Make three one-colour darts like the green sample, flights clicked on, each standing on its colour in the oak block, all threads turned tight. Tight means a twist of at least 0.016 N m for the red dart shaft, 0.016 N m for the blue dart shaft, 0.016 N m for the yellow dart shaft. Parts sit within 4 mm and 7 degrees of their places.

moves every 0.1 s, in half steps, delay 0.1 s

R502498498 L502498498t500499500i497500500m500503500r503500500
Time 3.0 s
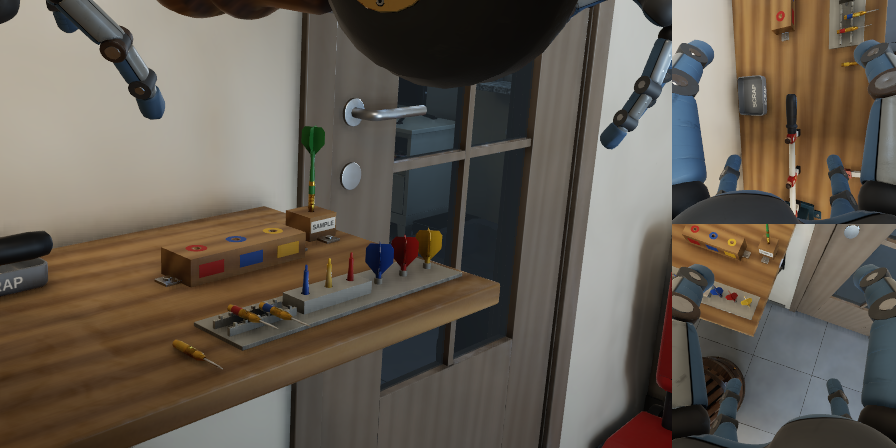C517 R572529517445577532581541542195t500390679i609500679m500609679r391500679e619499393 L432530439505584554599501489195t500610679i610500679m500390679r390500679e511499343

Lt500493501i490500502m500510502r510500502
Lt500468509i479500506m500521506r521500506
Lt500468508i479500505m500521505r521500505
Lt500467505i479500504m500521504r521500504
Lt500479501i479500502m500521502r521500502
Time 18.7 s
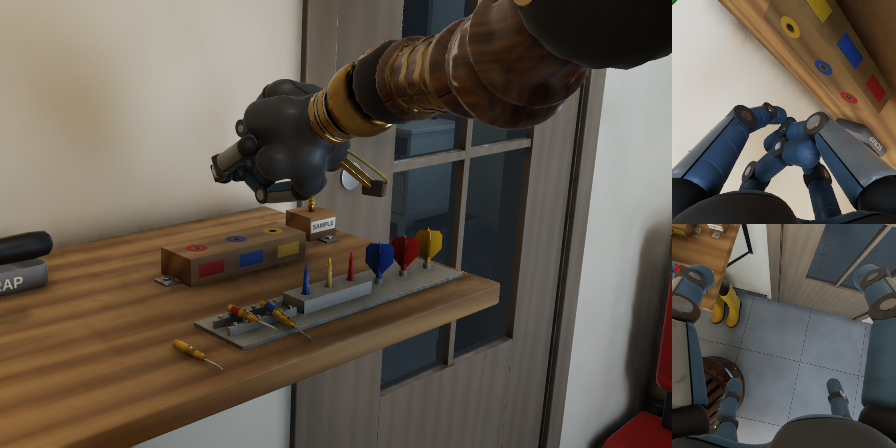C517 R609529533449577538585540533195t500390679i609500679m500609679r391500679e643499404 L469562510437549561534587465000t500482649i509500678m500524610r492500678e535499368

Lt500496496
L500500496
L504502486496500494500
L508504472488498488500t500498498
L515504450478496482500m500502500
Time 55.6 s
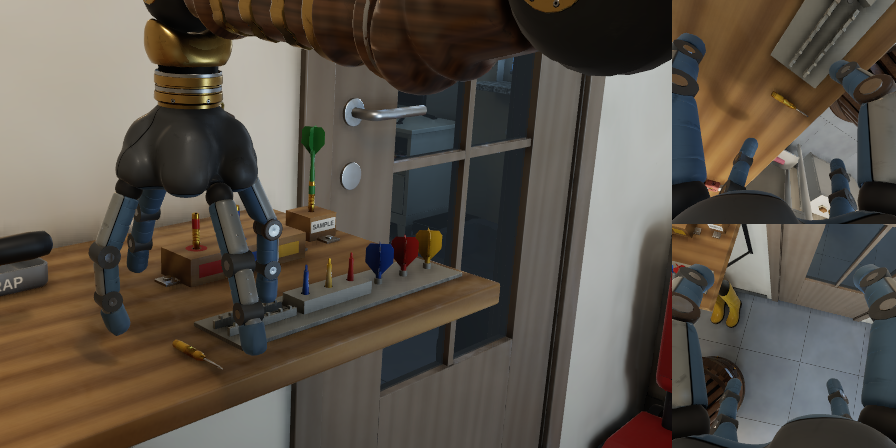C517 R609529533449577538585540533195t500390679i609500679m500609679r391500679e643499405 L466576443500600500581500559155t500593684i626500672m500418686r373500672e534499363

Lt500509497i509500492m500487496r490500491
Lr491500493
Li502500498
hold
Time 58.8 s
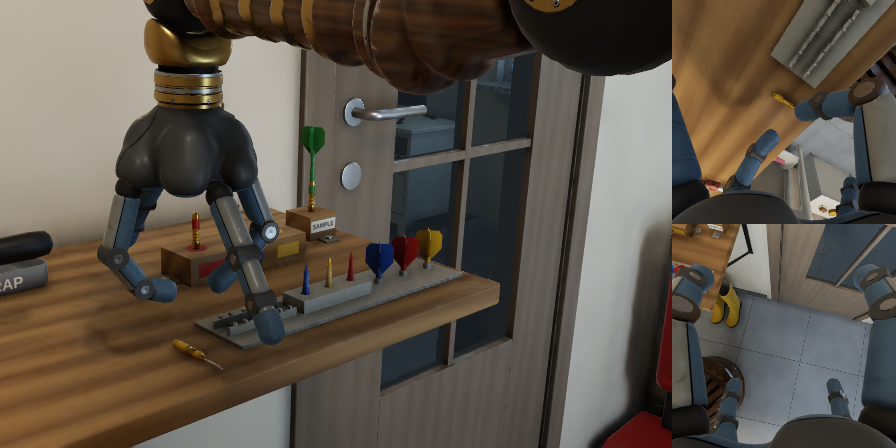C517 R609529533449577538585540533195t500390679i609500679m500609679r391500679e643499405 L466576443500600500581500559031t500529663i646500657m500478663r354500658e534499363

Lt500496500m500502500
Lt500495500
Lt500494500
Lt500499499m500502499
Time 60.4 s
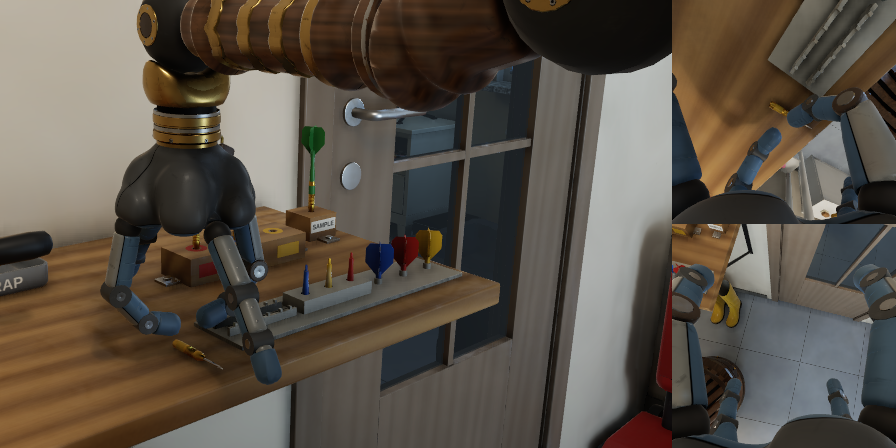C517 R609529533449577538585540533195t500390679i609500679m500609679r391500679e643499405 L466586443500600500582500558017t500519663i646500658m500482662r354500657e533499364

L500518496
L502510496
L502508498
hold
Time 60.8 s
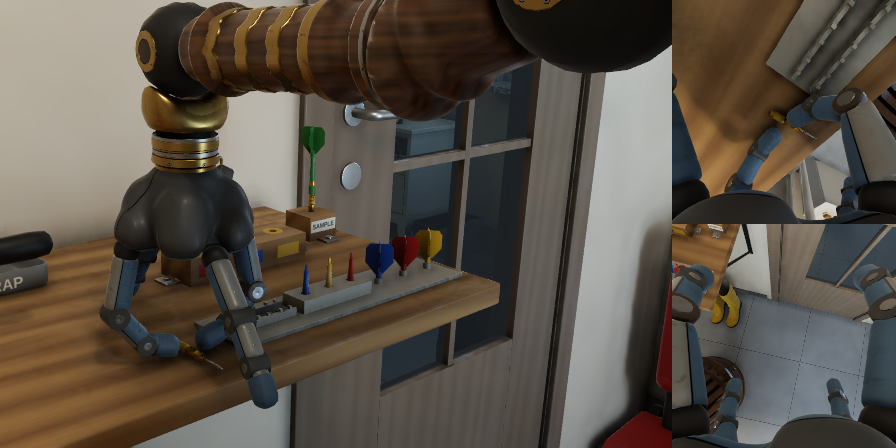C517 R609529533449577538585540533195t500390679i609500679m500609679r391500679e643499405 L466590443500600500582500557017t500519663i646500658m500482662r354500657e532499365

hold
hold
hold
L500500498
hold
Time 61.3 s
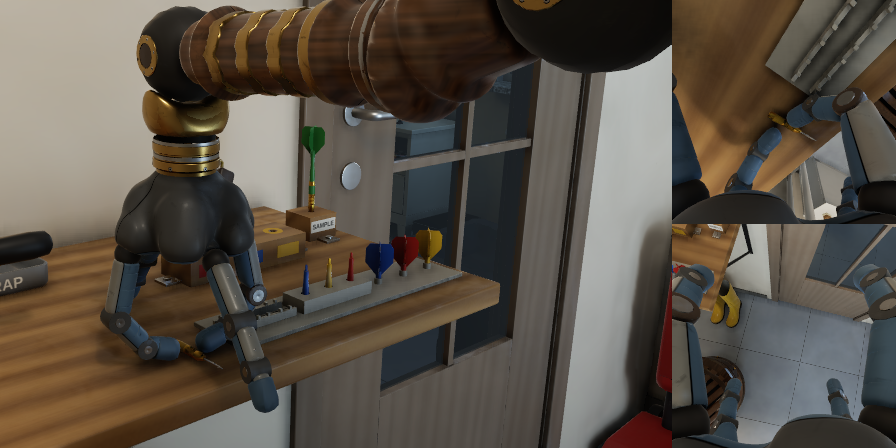C517 R609529533449577538585540533195t500390679i609500679m500609679r391500679e643499405 L466591443500600500582500557017t500519663i646500658m500482662r354500657e532499365

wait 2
L502500498
Lt500497500m500502501
Lt500495500m500504501
Lt500495500m500505500
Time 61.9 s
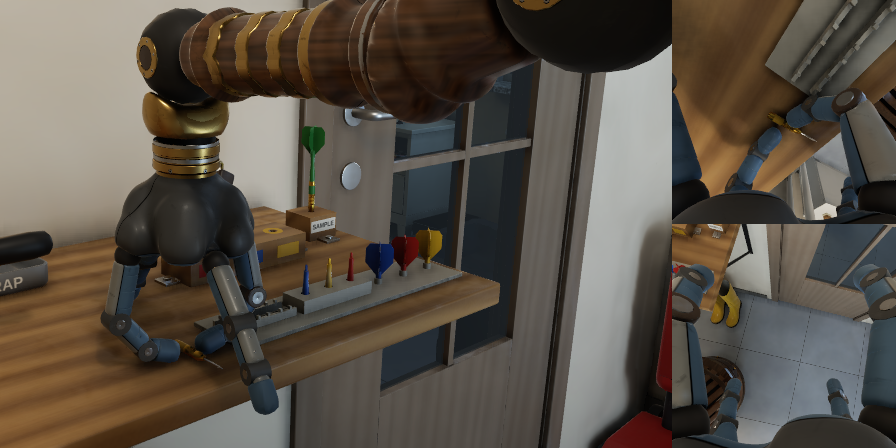C517 R609529533449577538585540533195t500390679i609500679m500609679r391500679e643499405 L466592443500600500582500557015t500517663i646500658m500482663r354500657e532499365

Lt500495500m500506500
Lt500495500m500506500
Lt500495500m500505500
Lt500499499m500502498
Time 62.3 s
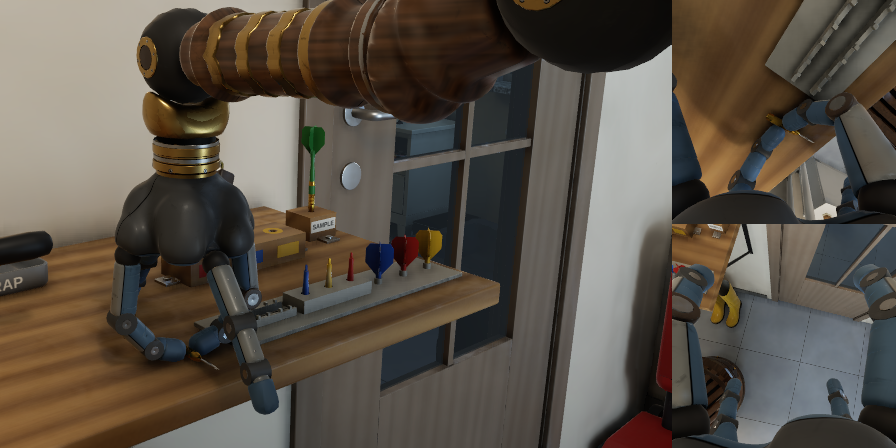C517 R609529533449577538585540533195t500390679i609500679m500609679r391500679e643499405 L466591443500600500582500557004t500511664i646500658m500488664r354500657e532499365

Lt500498497i496500504m500505495r504500504
L500500498t500497496i492500506r508500506
Lt500496497i492500506m500506496r508500506
Li492500506m500505497r508500506
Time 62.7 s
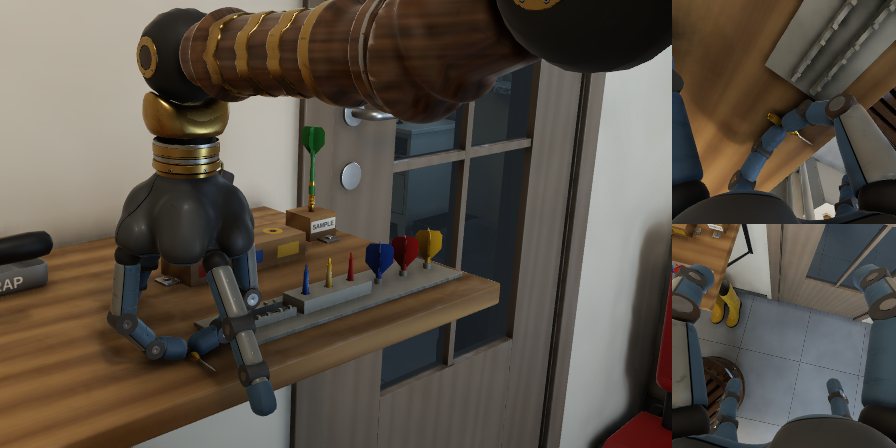C517 R609529533449577538585540533195t500390679i609500679m500609679r391500679e643499405 L466591443500600500582500557002t500511662i640500663m500489662r360500662e532499365

Li492500506r508500506
Li492500505r508500505
Li492500505r508500505
L502496498i492500505r508500505
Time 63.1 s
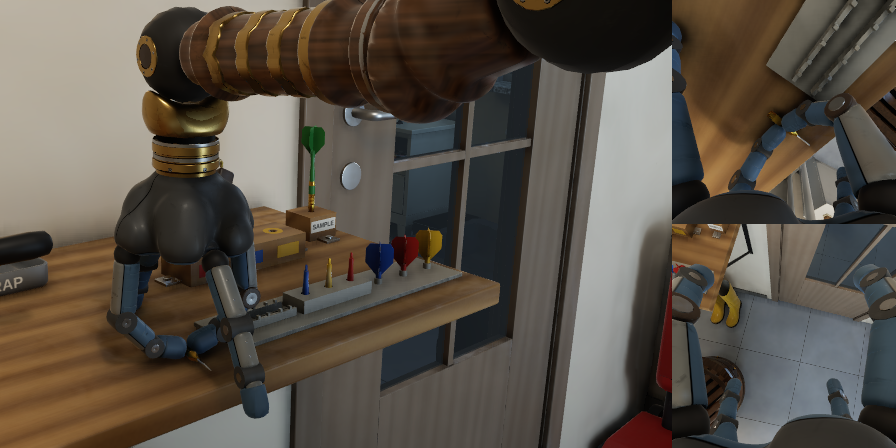C517 R609529533449577538585540533195t500390679i609500679m500609679r391500679e643499405 L466591443500600500582500557001t500510662i634500667m500489663r370500669e532499365

L502494498i492500505r507500504
L502490498i492500505r506500504
L502486498i492500505r504500502
L500482498
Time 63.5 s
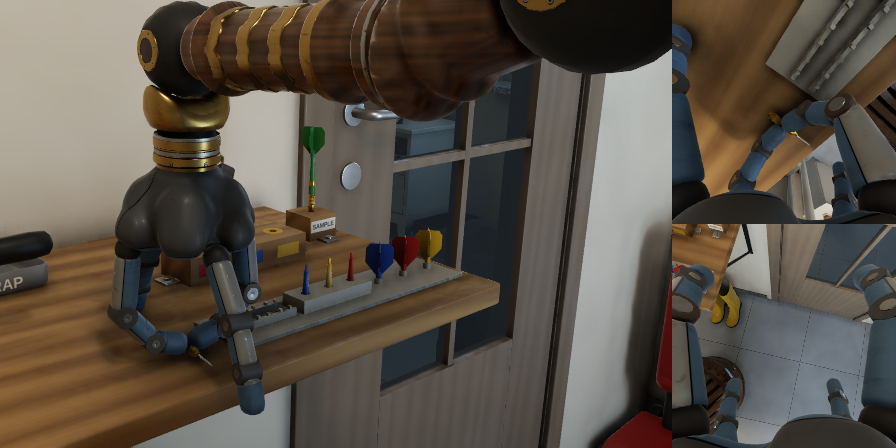C517 R609529533449577538585540533195t500390679i609500679m500609679r391500679e643499405 L466590443500600500582500557001t500510662i626500672m500489663r377500674e533499364

L500480498
L500474498
L500468500
L500470500
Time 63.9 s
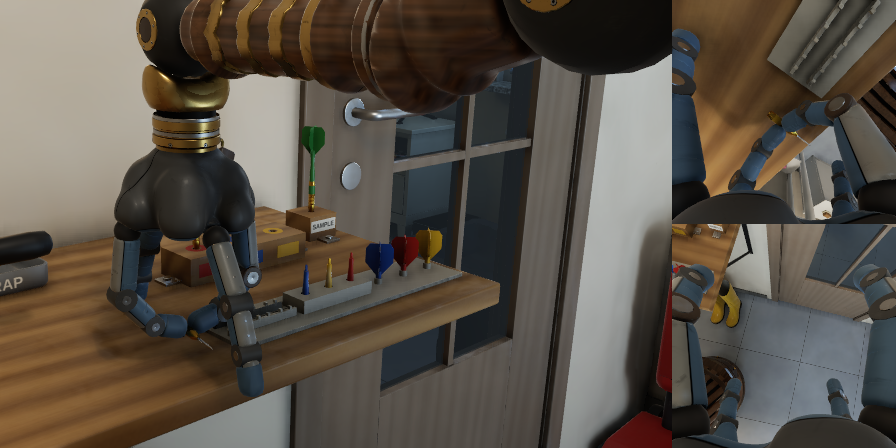C517 R609529533449577538585540533195t500390679i609500679m500609679r391500679e643499405 L466585443500600500582500557001t500510662i622500674m500489663r379500674e533499364

L502480498
L500488498
hold
hold
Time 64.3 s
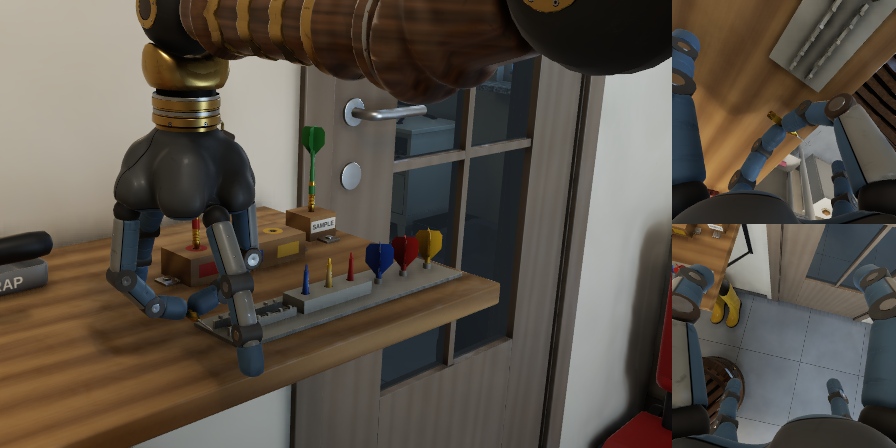C517 R609529533449577538585540533195t500390679i609500679m500609679r391500679e643499405 L466581443500600500582500557001t500510662i622500674m500489663r379500674e533499363

hold
L506500504500498500500
L510502512500496500500
L516502520500494500500
L520504528502490500500
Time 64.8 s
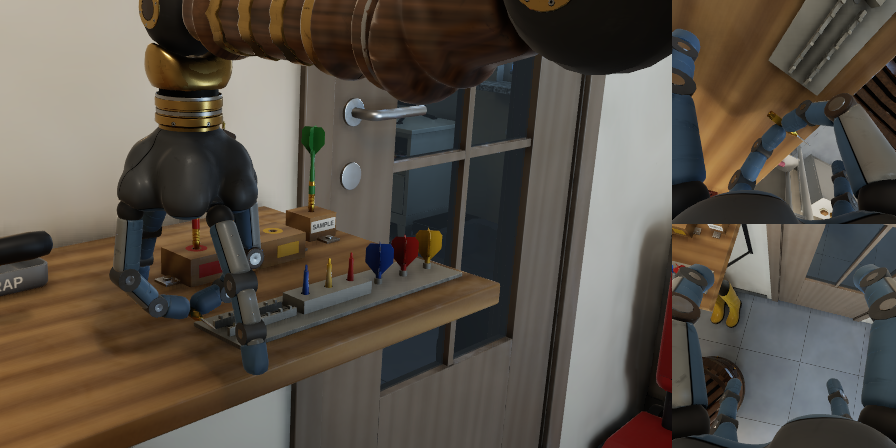C517 R609529533449577538585540533195t500390679i609500679m500609679r391500679e643499405 L467581445500600500581500559001t500510662i622500674m500489663r379500674e533499365

L524504532502488502500
L526504532500488502500
L524504532500490500500
L522504530502490500500
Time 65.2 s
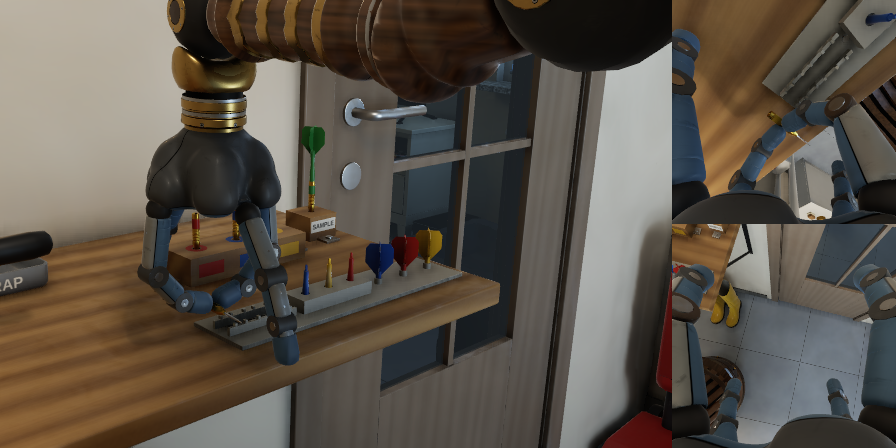C517 R609529533449577538585540533195t500390679i609500679m500609679r391500679e643499405 L472583451499600500576501565001t500510662i622500674m500489663r379500674e532499366

L516502522502492500500
L512502514
L506500506502498500500
hold
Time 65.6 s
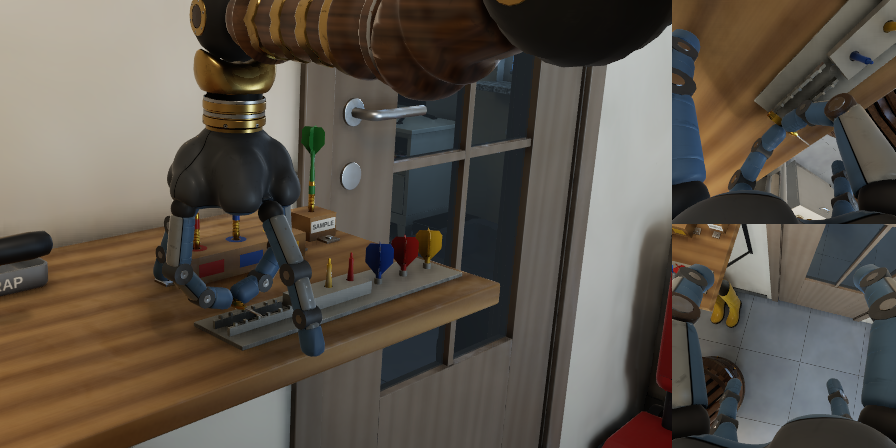C517 R609529533449577538585540533195t500390679i609500679m500609679r391500679e643499404 L475584457499600500572500569001t500510662i622500674m500489663r379500674e531499369

hold
hold
L502504498
L502508498
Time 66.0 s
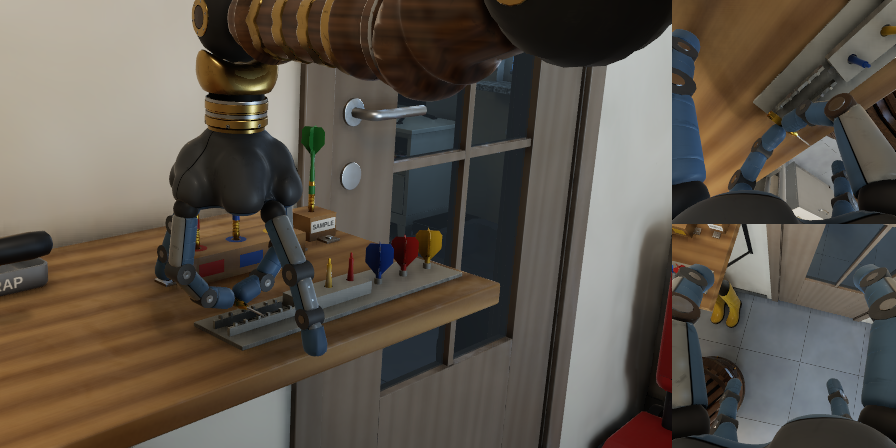C517 R609529533449577538585540533195t500390679i609500679m500609679r391500679e643499404 L475584457499600501572500570001t500510662i622500674m500489663r379500674e531499368

L500510500
L500512500
L500510498
L500508498
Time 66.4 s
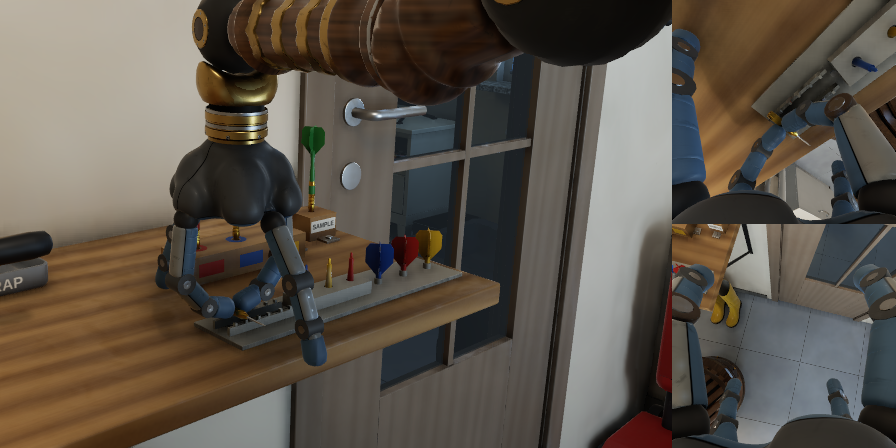C517 R609529533449577538585540533195t500390679i609500679m500609679r391500679e643499405 L475587457499600501572500570001t500510662i622500674m500489663r379500674e531499369

L500506498500500502500
L502504498
hold
hold
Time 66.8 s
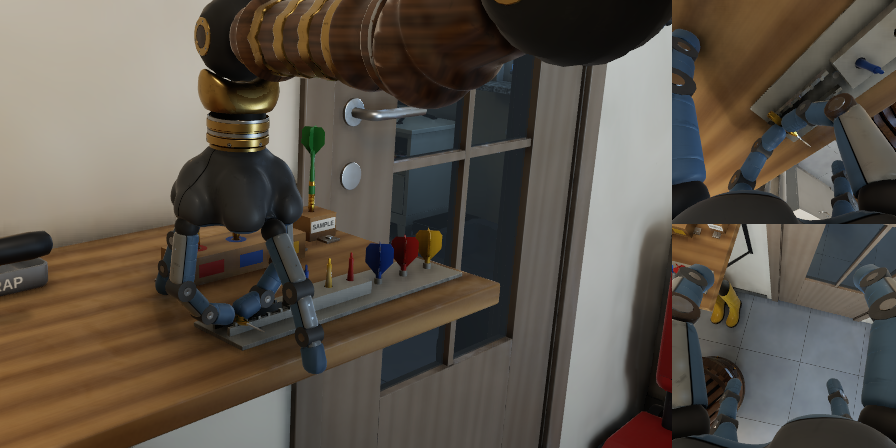C517 R609529533449577538585540533195t500390679i609500679m500609679r391500679e643499404 L475588457498600501572500570001t500510662i622500674m500489663r379500674e531499369

L500500498
L500502498
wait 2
Lt500498498i499500500m499503498
Lt500499499m500501499
Lt500501500i501500500m500499500
Lt500501500i501500500
Lt500502500m500498500
Lt500503500m500497500
Lt500507500i504500498m500493500r495500498
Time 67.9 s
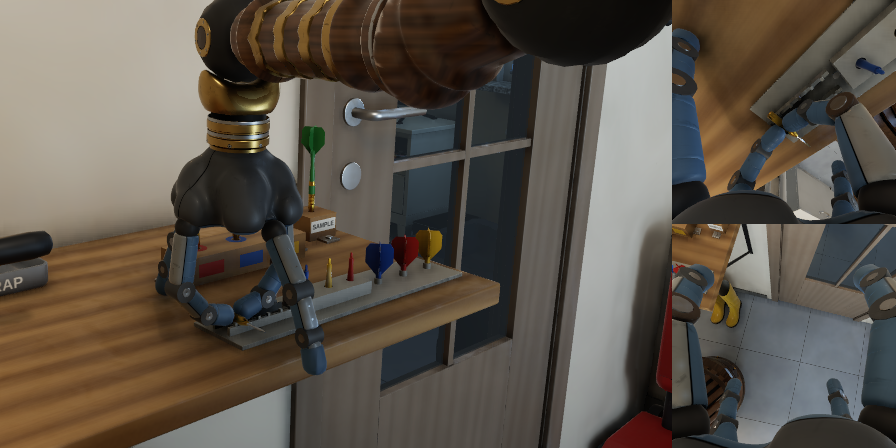C517 R609529533449577538585540533195t500390679i609500679m500609679r391500679e643499405 L475588457498600501572500570005t500512662i622500674m500488662r379500674e531499369

Lt500507501i513500491m500493501r486500492
Lt500504501i515500490m500496501r484500490
Li515500489r485500489
Li511500491r488500491
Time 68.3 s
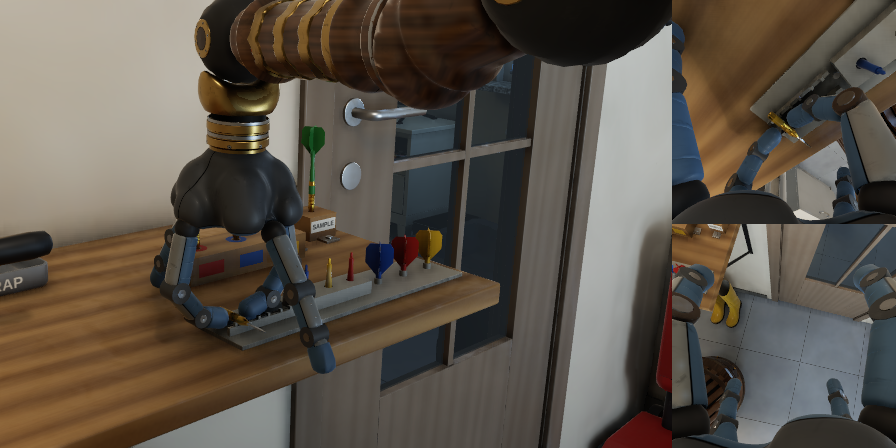C517 R609529533449577538585540533195t500390679i609500679m500609679r391500679e643499405 L475588457498600501572500570018t500519663i635500666m500481663r365500666e531499369

Li508500493r492500493
Li505500496
Lr499500499
Li502500499r497500497
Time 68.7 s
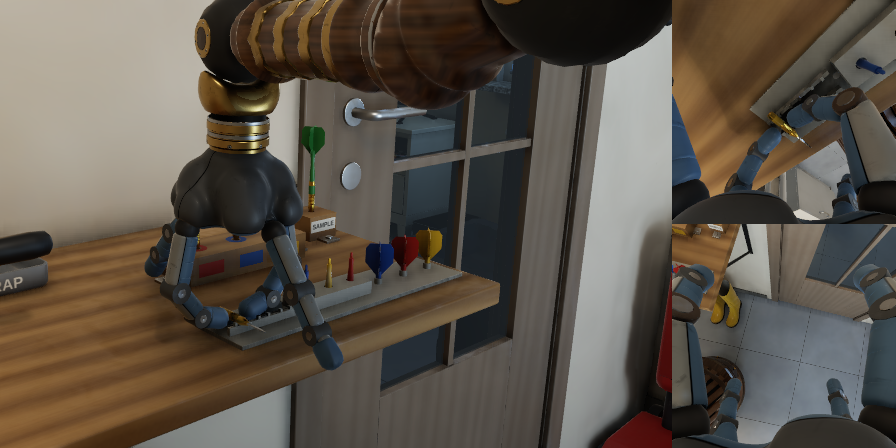C517 R609529533449577538585540533195t500390679i609500679m500609679r391500679e643499404 L475588457498600501572500570018t500519663i645500658m500481663r359500662e531499369

Lr497500497
L500496500r495500496
L500490498r497500497
L500480498
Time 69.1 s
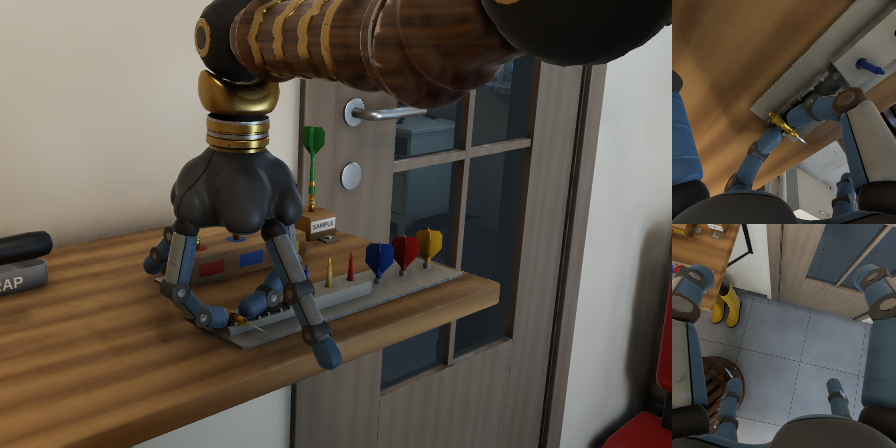C517 R609529533449577538585540533195t500390679i609500679m500609679r391500679e643499405 L475588457498600501572500570018t500519663i646500657m500481663r358500661e531499369

L500470498500502500500r495500496
L502460498500508500500r497500497
L500454498500518500500
L500458500500538500500r495500496
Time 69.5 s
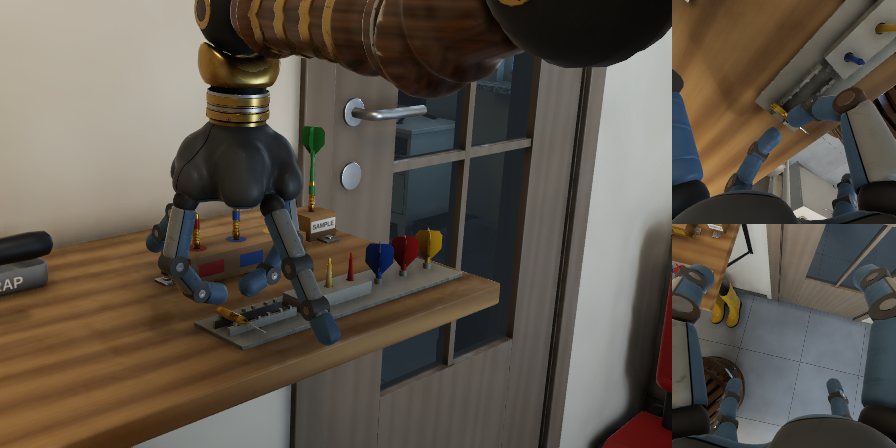C517 R609529533449577538585540533195t500390679i609500679m500609679r391500679e643499405 L475581457498600501575500566018t500519663i646500657m500481663r359500662e531499368

L498468502498556500500r495500496
L498476502498566500500
L498480502498572498500r497500497
L498484500498576498500
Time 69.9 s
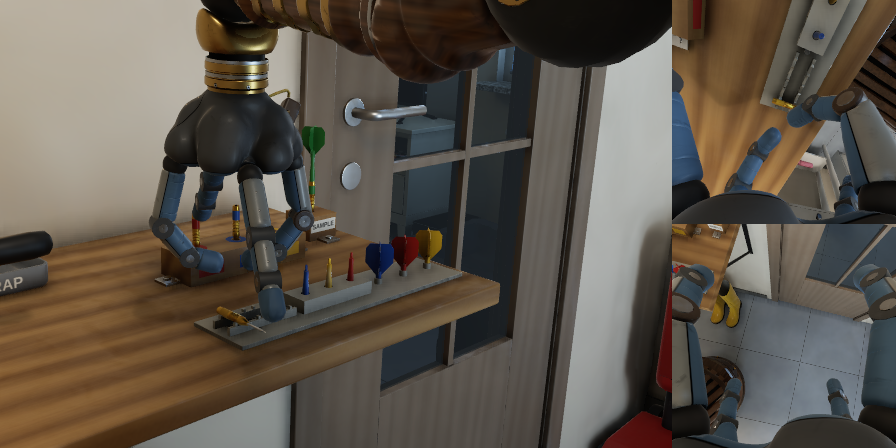C517 R609529533449577538585540533195t500390679i609500679m500609679r391500679e643499405 L475574458499600501596501528018t500519663i646500657m500481663r355500659e531499368

L496484500498576500500
L496482502500574500500
L498482502500574500500
L498484502498572500500
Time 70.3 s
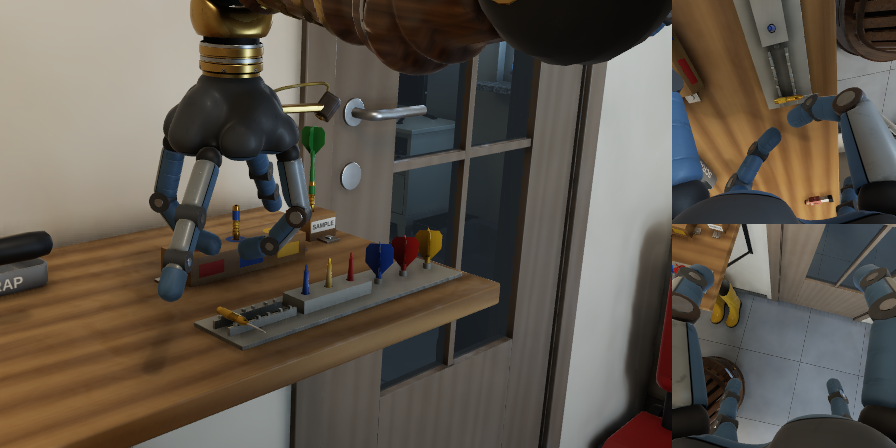C517 R609529533449577538585540533195t500390679i609500679m500609679r391500679e643499405 L474571458500600501596500471018t500519663i646500657m500481663r354500658e530499369

L498486502498566500500
L498488500500550500500
L500492498500532500500
L500496498500516500500
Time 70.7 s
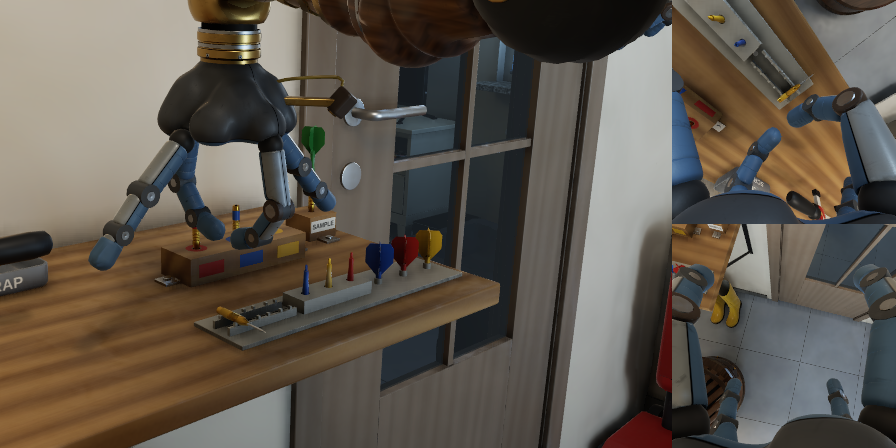C517 R609529533449577538585540533195t500390679i609500679m500609679r391500679e643499404 L474568459500600500574500432018t500519663i646500657m500481663r354500658e530499370

hold
hold
hold
Lt500504503i498500502m500496503r502500502
Lt500523514i490500508m500477514r510500508
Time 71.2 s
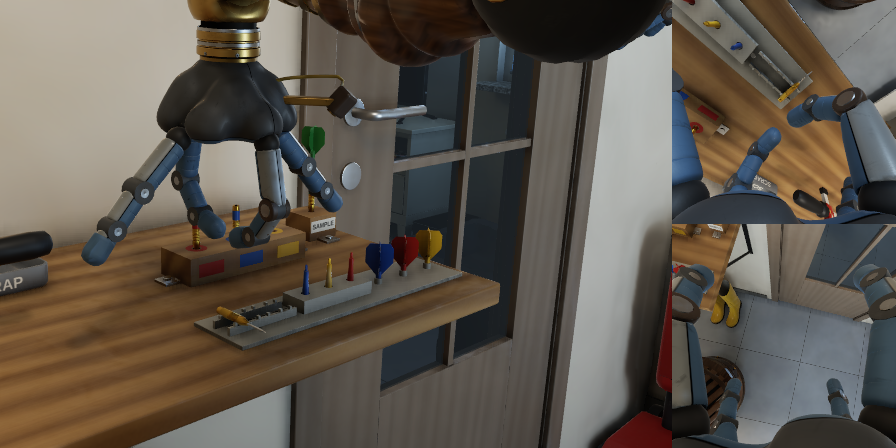C517 R609529533449577538585540533195t500390679i609500679m500609679r391500679e643499404 L473568459500600500571500429018t500519663i646500657m500481663r354500658e530499371

Lt500556520i477500515m500444520r522500515
Lt500571514i470500518m500423513r530500518
Lt500564501i474500513m500438502r526500513
Lt500538495m500460495
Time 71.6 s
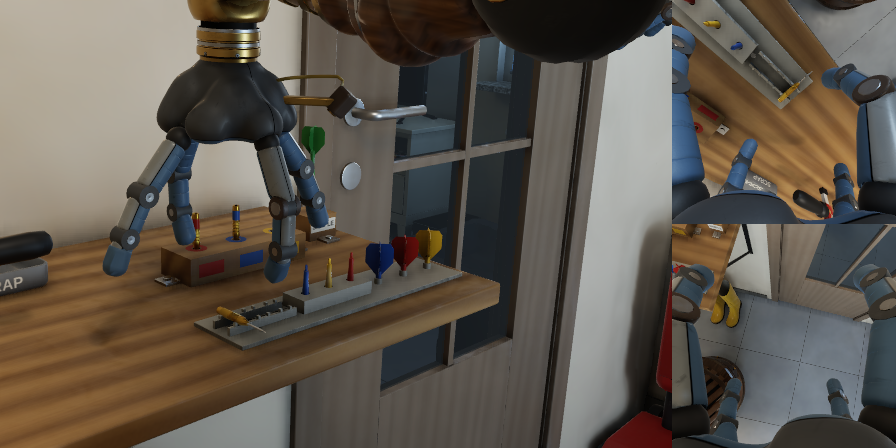C517 R609529533449577538585540533195t500390679i609500679m500609679r391500679e643499404 L473568459500600500571500429147t500584684i621500674m500417684r379500674e530499371

hold
hold
hold
Lt500492501i493500501m500507501r508500501
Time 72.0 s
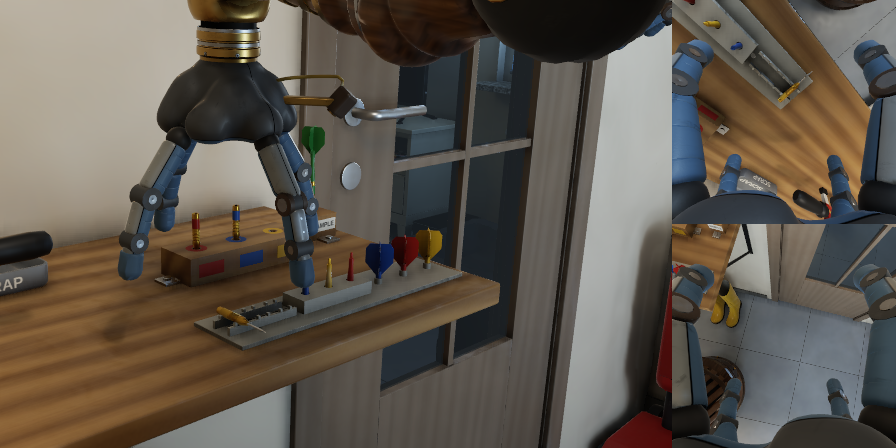C517 R609529533449577538585540533195t500390679i609500679m500609679r391500679e643499404 L473568459500600500571500429195t500610679i610500679m500391679r390500678e530499370

Lt500468509i479500506m500521506r521500506
Lt500467507i479500505m500521505r521500505
Lt500467505i479500504m500521504r521500504
Lt500479501i479500502m500521502r521500502
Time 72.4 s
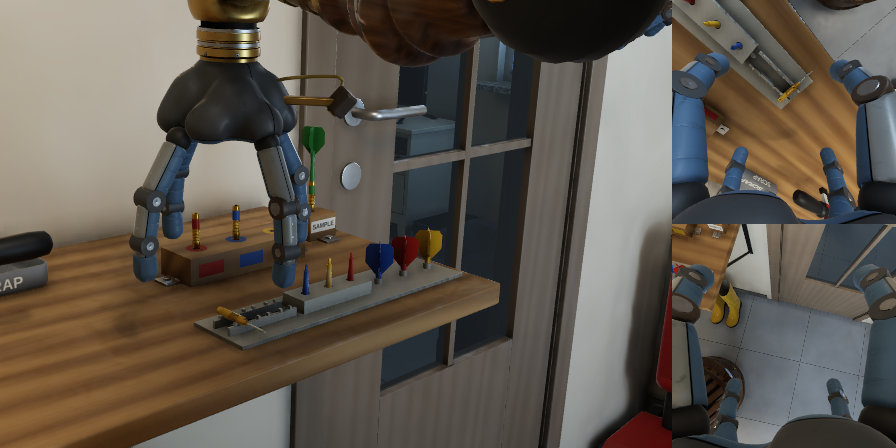C517 R609529533449577538585540533195t500390679i609500679m500609679r391500679e643499404 L473568459500600500571500429149t500579687i591500684m500410684r409500683e530499370

Lt500483499i479500501m500521501r521500501
Lt500488498i479500500m500521500r521500500
Lt500489497i479500499m500521499r521500499
Lt500488496i479500498m500521498r520500498
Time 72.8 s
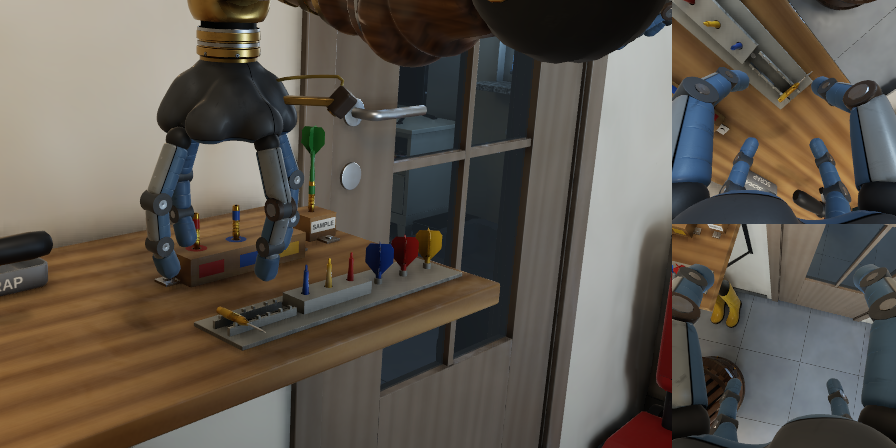C517 R609529533449577538585540533195t500390679i609500679m500609679r391500679e643499404 L473568459500600500571500429097t500555685i562500685m500439685r438500684e530499370

Lt500488494i481500497m500520496r518500497
Lt500491495i483500497m500520495r517500497
Li485500497m500520494r515500498
Li490500497m500509497r510500497
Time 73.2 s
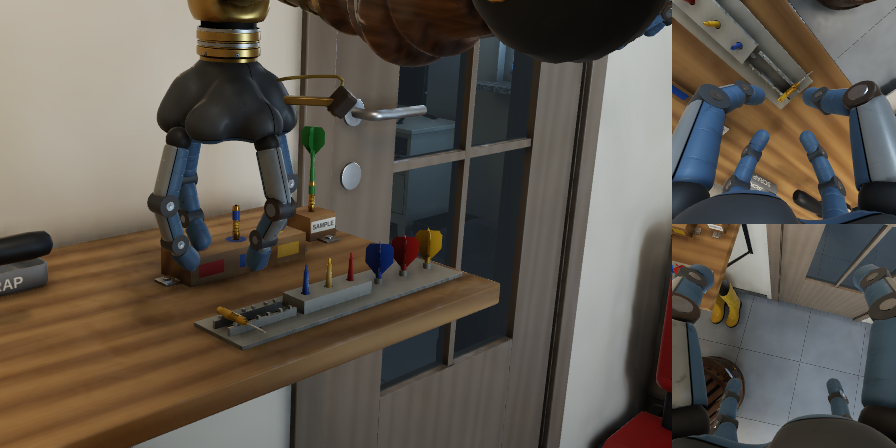C517 R609529533449577538585540533195t500390679i609500679m500609679r391500679e643499404 L473568459500600500571500429059t500543679i540500681m500464680r460500681e530499370

Li487500498m500509501r513500498
Lm500518491
Lm500518491
Li497500499m500518490
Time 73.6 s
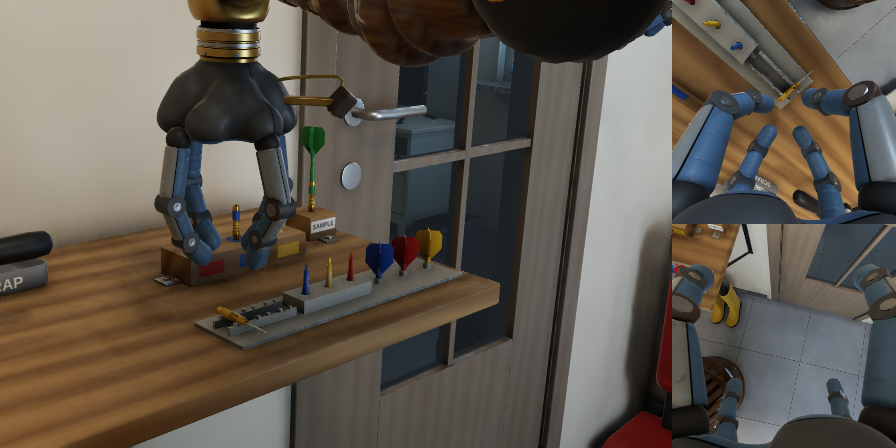C517 R609529533449577538585540533195t500390679i609500679m500609679r391500679e643499404 L473568459500600500571500429044t500542679i529500680m500478675r471500679e530499370

Lm500516489
Lm500516489
Lm500515488
Lm500514487
